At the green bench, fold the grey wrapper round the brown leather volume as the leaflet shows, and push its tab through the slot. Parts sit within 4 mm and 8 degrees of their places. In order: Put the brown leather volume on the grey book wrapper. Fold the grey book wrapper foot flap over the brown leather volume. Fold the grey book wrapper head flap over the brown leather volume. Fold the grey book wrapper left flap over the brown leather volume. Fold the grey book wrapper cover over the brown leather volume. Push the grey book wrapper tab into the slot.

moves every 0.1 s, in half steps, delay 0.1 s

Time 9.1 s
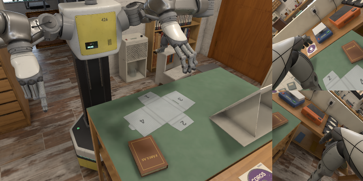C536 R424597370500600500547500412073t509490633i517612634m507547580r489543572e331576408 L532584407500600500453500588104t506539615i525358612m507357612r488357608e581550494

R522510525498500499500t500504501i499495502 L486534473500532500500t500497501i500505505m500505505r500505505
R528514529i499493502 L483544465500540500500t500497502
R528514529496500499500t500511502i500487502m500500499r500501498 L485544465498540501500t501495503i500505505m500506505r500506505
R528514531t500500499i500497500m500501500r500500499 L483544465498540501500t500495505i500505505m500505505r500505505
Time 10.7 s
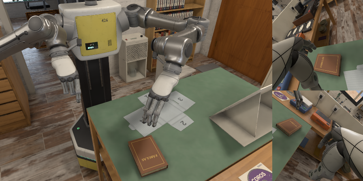C536 R445609391504600492547491412044t512508633i516590631m506547581r489544571e349585397 L519618378500600501554499584104t507523626i525377629m507376629r489376624e573573478

R528514529498500499500t500507499i500495500m500500499r500500499 L483542465498538501500t500495502i500504501m500502500
R526514530498500499500t501513499i501488498m500500497r500500497 L481542466498538501500t500499500i500499500m500500499
R526514532496500499500t500501499i500501500m501500500r500499500e542508485 L484542467498540501500t500499500i500498500m500499500
R528512531t500504498i501497499m500500499r500500499e537492483 L485544469500540500500
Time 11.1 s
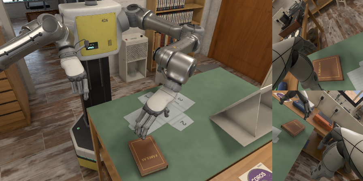C536 R450613397505599491547489412029t514519630i517581629m507547579r489544570e357588393 L516627370500600500575500566104t508520627i525378629m507377629r489376624e565579469

R528514531498500499500t500506498i501495499m500500497r500501497e537482485 L486544467499538498500
R528514529497500497500t500496499i500504500m500500501r500500501e538480487 L484546467498538499500
R525512528m500500502e536480487 L485540471498536499500
R516506518e521488492 L489526484500524500500
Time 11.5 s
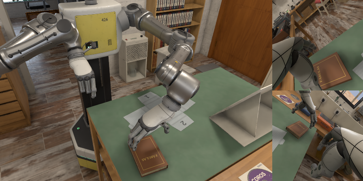C536 R456617403506599488547486413033t514516628i517586629m507547579r489543570e367584389 L512638362500600500592500539104t508520627i525377629m507376629r489376624e548584455

hold
R502498506
hold
L501498504498500499500
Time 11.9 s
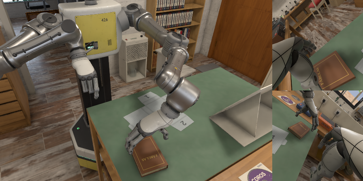C536 R457617404507599488547486413038t513514628i517588629m507547580r489543571e368583389 L511639361500600501594500535104t508520627i525377629m507376629r489376624e544584453

hold
L501516504t500499500i500502501m500501500r500502502
L502548506t500494502i500505502m500502501
L500570506t500499501i500503502r500499500
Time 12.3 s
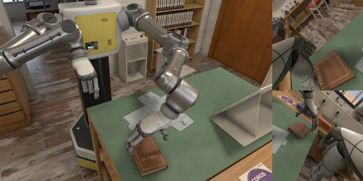C536 R457617404507599488547486413038t513513628i517588629m507547580r489543571e368583389 L512642361500600500594500535104t508520627i525378629m507377629r489377625e545585454

L500566506t500497502i500504502m500505503r500502502
L499544504t500497503i500504503m500505503r500505503
L501524504i500506503m500505503
L499510504t500496503i500505503m500505503r500506503
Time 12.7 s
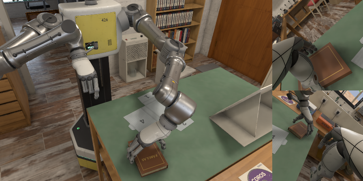C536 R457617404507599488547487413038t513513628i517588629m507547580r489543571e368583389 L512654361500600500594500535104t508516630i525383632m507382632r489380628e542592454

Lt501494503i500504502m500505503r500505503
Lt500494502i500504502m500502501r500504502
Lt500487503i500508503m500503500r500507501
Lt500490502
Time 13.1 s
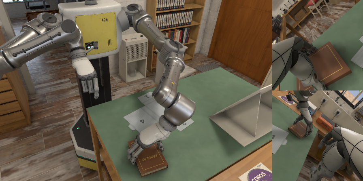C536 R457617404507599488547486413038t513513628i517588629m507547580r489543571e368583389 L511655361500600500594500535104t509510633i525386634m506386635r489386631e542593454

L501498504t499491502i500508502m500502500
L501492504t499491502i499508503
L501478504t499489502i499509502m500501500r500502501
L502454508500498500500t500483503i499510502m500505501e511476501
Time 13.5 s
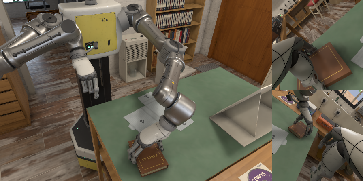C536 R457617404507599488547486413038t513513628i517588629m507547580r489543571e368583389 L512654361500600500594500535104t509509633i525389635m506389635r489391631e542593454

L505422515500494500500t500482503i500511502m500506501r500503501e532462509
L515416537500492500500t499483502i500511501m500506501r500502500e562462532
R499498504498500501500 L528438565500490500500t499491500i500507500m500504500
L540462586500490500500t499493500i500505500m500504500r500501500
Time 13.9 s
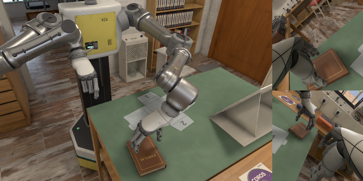C536 R457617404507599488547486413038t513513628i517588629m507547580r489543571e368583389 L513640366500600499592500539077t512491636i525401637m506394635r489393632e550587457

L537476576t498513498i500494499m500501500r500501500
L520488544502496501500t498514498r500502500
hold
L498500501502500501500
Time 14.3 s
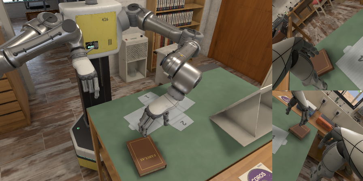C536 R457617404506599487547486413038t513513628i517588629m507547580r489543571e367583389 L519636378500600499590500544087t510500635i525397636m506396635r489394632e566585470

Lt500501499
hold
Lt500502500i500498500m500498500r500498500
L494500493t499504500i500496500m500495500r500496500
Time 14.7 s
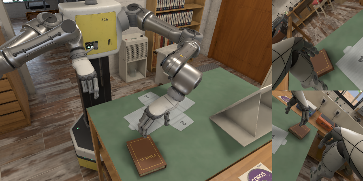C536 R457617404506599488547486413038t513513628i517588629m507547580r489543571e368583389 L519636377500600500590500543090t510502634i525396636m506396635r489395632e565585470

L485502477500504500500t500501500i500499500m500499500r500499500
L477504465500506500500t500502500i500497500m500497500r500498500
L474506462500506500500t500502500
L476506463t499505499i500495499m500494500r500495500
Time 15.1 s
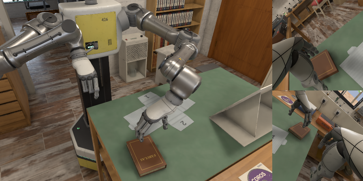C536 R457617404506599487547486413038t513513628i517588629m507547580r489543571e368583389 L516637372499600501591500541097t509505634i525392636m506393636r489392632e561586465

L480504466498504499500t500502500i500499500m500498500r500498500
L479504465498506499500t500503499i500497499m500496499r500496499
L477504465t499506498i500495498m500494498r500494497
L482504476500504500500t499510495i500490495m500491496r500491495
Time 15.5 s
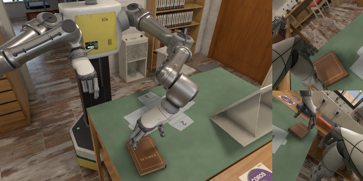C536 R457617404506599487547486413038t513513628i517588629m507547580r489543571e368583389 L511639364500600500593500538104t509509633i525389635m506388635r489388631e551586458

Lt499509495i500486493m500492495r500491495
L501498502m500495497
hold
L501498504
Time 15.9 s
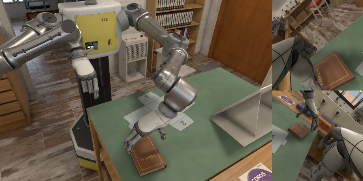C536 R457617404506599488547486413038t513513628i517588629m507547580r489543571e368583389 L510639361500600500593500536104t508519628i524380632m507379630r489378626e545585454

L499522504
L499556504i501496497
L501572504i501496497
L501562504t500499500i500502500m500501500e480526497
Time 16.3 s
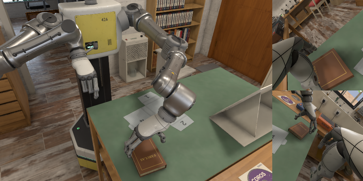C536 R457617404506599488547486413038t513513628i517588629m507547580r489543571e368583389 L510647361500600501593500536104t508519628i525380632m507379631r489378626e544588454

L501540504t500496502i500503500m500504502r500504503
L499520504t500496502i500504501m500502501
L499508504t500501500i500498499m500500501r500501501
Lt500499501m500501501r500502501
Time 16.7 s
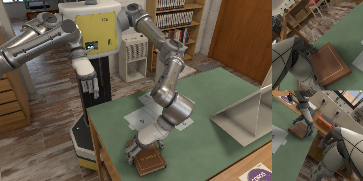C536 R457617404506599488547486413038t513513628i517588629m507547580r489543571e368583389 L510654361500600500593500536104t508516630i524386634m507381632r489381628e542592454

Lt500499501i501494497
Lt500499500i501497498r500501501
Lt500497502i501502501m500504502r500504502
Lt501494503i500503501m500507503r500507502
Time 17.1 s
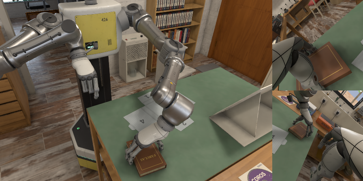C536 R457617404506599488547486413038t513513628i517588629m507547580r489543571e368583389 L510655361499600500593500536104t508515630i525385634m507382633r489382629e542593454

Lt501491504m500510502r500510502
Lt502489502m500511501r500510501
Lt501491501i501500500m500504500
Lt500494501i500504501r500502501
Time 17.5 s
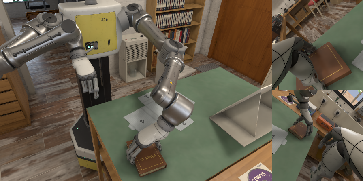C536 R457617404506599488547486413038t513513628i517588629m507547580r489543571e368583389 L510655361500600500593500536104t509509633i525387634m506391635r489391631e542593454

Lt499484503i500511503m500505501r500504501
Lt500472504i499517504m500509501r500505501
Lt500471504
Lt500467503i499519503m500513500
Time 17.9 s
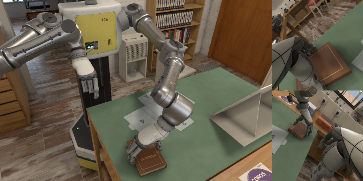C536 R457617404506599488547486413038t513513628i517588629m507547580r489543571e368583389 L510655361500600500593500537101t509508633i525389635m506391635r489391631e542593454

Lt500467503
Lt500467503i499518503
Lt500467503i499516503m500512500
Lt500467503r500505501
Lt500467503
L500496506t500467503
Lt500467503
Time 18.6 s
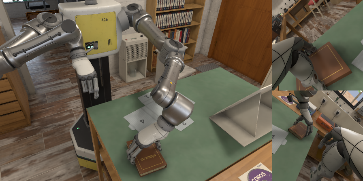C536 R457617404506599488547486413038t513513628i517588629m507547580r489543571e368583389 L510655361500600500593500537101t509508633i525391635m507392635r489391631e542593454

L500496506t500467503
Lt500467503
Lt500467503
L501492504t500467503
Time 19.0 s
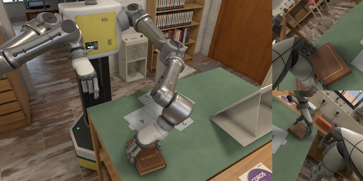C536 R457617404506599488547486413038t513513628i517588629m507547580r489543571e368583389 L510655362500600500593500536101t509508633i525390635m507392635r489391631e542593454

L501482504t500467503
L502466506498498501500t500467503
L504436513498496501500t500467503
L512414526500494500500t500467503
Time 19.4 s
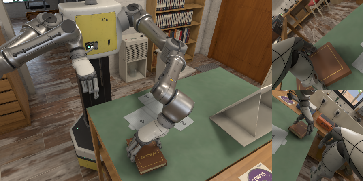C536 R457617403506599488547486413038t513513628i517588629m507547580r489543571e368583389 L510649362500600500593500538101t509508633i525390635m507392635r489391631e546590456

L526424553500492500500t500467503
L540448578500492500500t500467503e591482567
L549466594500492500500t500467503e595486580
L549468594501492502500t499467503
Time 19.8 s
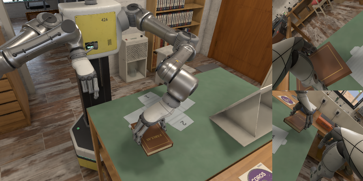C536 R457617404507599488547486413038t513513628i517588629m507547580r489543571e368583389 L516638373501600499591500542101t509508633i525390635m507392635r489391631e559586464

L547468594501492502500t499467503
L542472585502492501500t499467503
L526482553t499467503
L508492521t499467503
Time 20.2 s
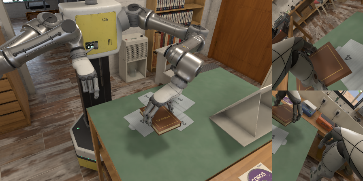C536 R457617404506599488547486413038t513513628i517588629m507547580r489543571e367583389 L525632391501600499588500547101t509508633i525391635m507392635r489392631e575584482

Lt499467503
Lt499467503
Lt499467503
Lt499467503
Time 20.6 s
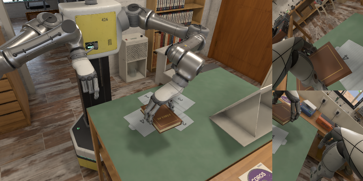C536 R457617403506599488547486413038t513513628i517588629m507547580r489543571e368583389 L525632391500600500588500547101t509508633i525391635m507392635r489392631e577584484

Lt499467503 B495500506
Lt499467503 B482499521
Lt499467503 B466496539
Lt499467503 B454495551
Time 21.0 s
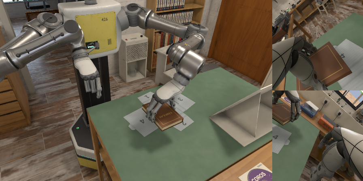C536 R460618407507599488550487414038t513513628i517588629m507547580r489543571e370583390 L528633398500600501586500551101t509508633i525391635m507392635r489392631e576583489

Lt499467503 B452495554
Lt499467503r501505501 B459496546
Lt499467503 B474497530
Lt499467503i499515503
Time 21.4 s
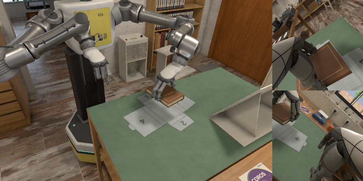C536 R465616429509599488561485422038t513513628i517588629m507547580r489543571e379583397 L534631429500600499578500562101t509508633i525391635m507392635r489391631e570583525

Lt499467503
Lt499467503r500504501
Lt499467503i499516503
Lt499467503
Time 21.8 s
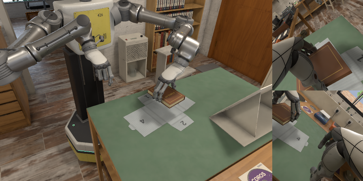C536 R466617428508599489562486423038t513513628i517588629m507547580r489543571e380583397 L535633429500600501578500563101t509508634i525390635m507392635r489391632e568584529

Lt499467503
Lt499467503
Lt499467503
Lt499467503
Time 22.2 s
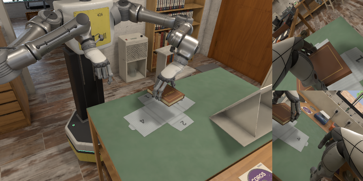C536 R466617429509599489562486423038t513513628i517588629m507547580r489543571e380583398 L535632429500600500578500563101t509508634i525390635m507392635r489391632e568583529

Lt499467503
L499500504t499467503
L499528502t499467503
L496564501t499467503
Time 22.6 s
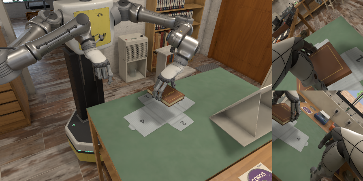C536 R465617429509599489562486423038t513513628i517588629m507547580r489543571e380583398 L535634429500600500578500563101t509508634i525390635m507392635r489391632e568585529

L496586501t499467503
L497584503t499467503
L497554505t499467503
Lt499467503
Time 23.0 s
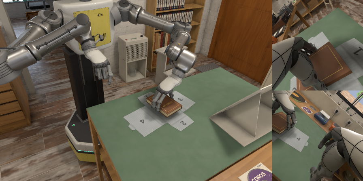C536 R466617428508599489562486423038t513513628i517588629m507547580r489543571e380583398 L534650429500600501578500563101t509508634i525390635m507392635r489391632e567592529

L499498502t499467503
Lt499467503i499515503
Lt499467503m500513501
Lt499467503
L498496501t499467503
Lt499467502
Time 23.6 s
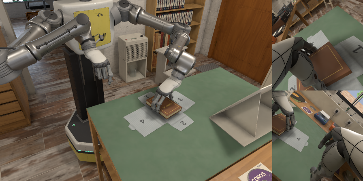C536 R466617428509599489562486423038t513513628i517588629m507547580r489543571e380583398 L534651429500600500578500563101t509508634i525390635m507391636r489391632e566594529

Lt499467502
Lt499468502
Lt499468502i499516503
Lt499468503
L501500502498500499500t499468503
L502510501496500499500t499468503
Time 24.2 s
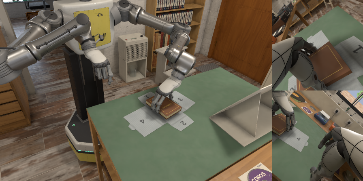C536 R466617428509599489562486423038t513513628i517588629m507547580r489543571e380583398 L534651429500600500578500563100t509507633i525390635m507391636r489391632e566594529

L502516501496500499500t499467503i499515503
L501514502t499467503
L501510502t499482503i499508502m500507500r500502500
Lt500498500i500501500m500501500r500501500
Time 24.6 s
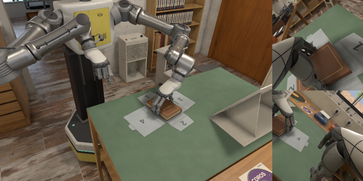C536 R466617429509599489562486423038t513513628i517588629m507547580r489543571e380583398 L535654429500600498578501563101t509508634i525390635m507392636r489391632e566596530

L499500502t500501500i500499500m500499500r500499500
hold
Lt500500501m500499500r500498500
Lt500499500i500500501m500499500
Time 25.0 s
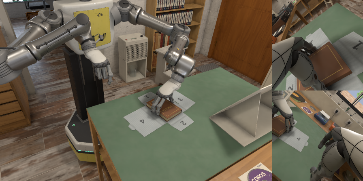C536 R466617429509599489562486423038t513513628i517588629m507547580r489543571e380583398 L535654429501600498578501563104t509511633i525388635m507390636r489390632e566597530

Lt500502499i500497499m500495499r500495499
Lt500504498i500495498m500494498r500494498
Lt500504497i500494497
Lt500502499i500497498
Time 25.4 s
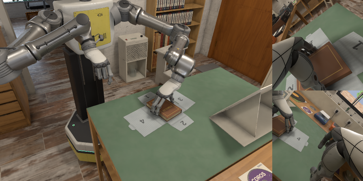C536 R466617429509599489562486423038t513513628i517588629m507547580r489543571e380583398 L535654429501600498578501563104t508514631i525385634m507385634r489385630e566597530

Li500499499m499499499
Lt500499501i500496498
L501488502t500502499i500493495m500497498r499497498e501490496
L501466502t500503498i500489493m500496498r499496498e503480497
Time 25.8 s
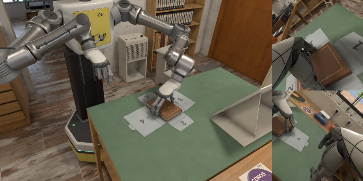C536 R466617429509599489562486423038t513513628i517588629m507547580r489543571e380583398 L535654429500600498578501563104t508515631i525385634m506384633r489383630e566597530

L499442502i500494495e505472496
L497424503i500500499e507460494
L498430501i500503502
L500458500i500503502
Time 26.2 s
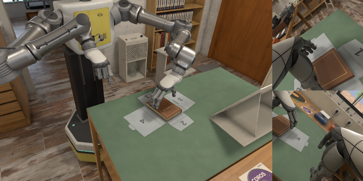C536 R466617429509599489562486423038t513513628i517588629m507547580r489543571e380583398 L535642429501600498578501563104t508517629i525378629m507380631r488379628e568591530

L499488502
hold
hold
hold
hold
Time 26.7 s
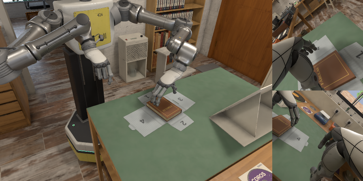C536 R466617429509599489562486423038t513513628i517588629m507547580r489543571e380583398 L535640429501600498578501563104t508518629i525380630m506380631r488379628e568588530

Lt500499501i499501501m500506501r500501500
Lt500497502i496503502m499528498r499518502
Lt500495503i493506503m499562477r499555491
Lt501493504i493507503m500564455r500573460
Lm501541452r501556447
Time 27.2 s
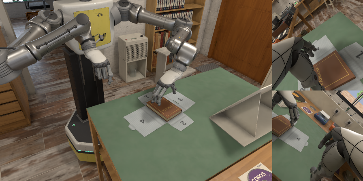C536 R466617429509599489562486423038t513513628i517588629m507547580r489543571e380583398 L535640429501600498578501563102t508516630i521383632m506411628r487402629e568588530

Lm501514471r502523458
hold
Lm500501497r501501493
Lr500499495
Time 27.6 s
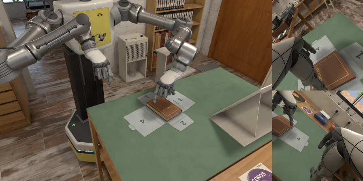C536 R466617429509599489562486423038t513513628i517588629m507547580r489543571e380583398 L535640429501600498578501563073t509510633i517388634m506453582r489457577e568588530

Lm500500499r500499496
hold
hold
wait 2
R520506513e528490496 L510492505502488499500t500498501i499503501
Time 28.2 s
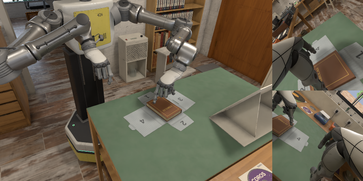C536 R466617429509599489562486423038t513513628i517588629m507547580r489543571e380583398 L535640429501600498578501563073t509510633i517388634m506453580r489456572e568588530

R542516523e559486495 L519484509504476499500t501496500i500505501
R557518529e576480496 L527480513504470499500t500496501i500506502
R555518531e575476499 L527480513505468496500t500488503i500513503m500500498r500500498
R553518530e574480503 L525480513505468496500t500500501i500503500m501500500r500501500
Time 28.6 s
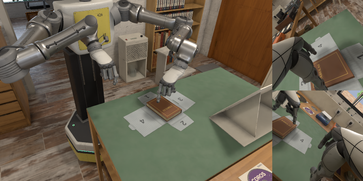C536 R473620432508599489562486423038t513513628i517588629m507547580r489543571e390581397 L538638430501600500569499573068t509507633i516392635m506453580r489456572e570586533

R552518528e573482507 L522480512505468496500t500499499i500502499m500500501
R552518528e569492508 L522480512506468498500t500499498m500500501r500500501
R552518528e566494510 L522480512506470498500t501494499i500502499
R552520528e565502514 L524482512506470498500t500499500i500503500
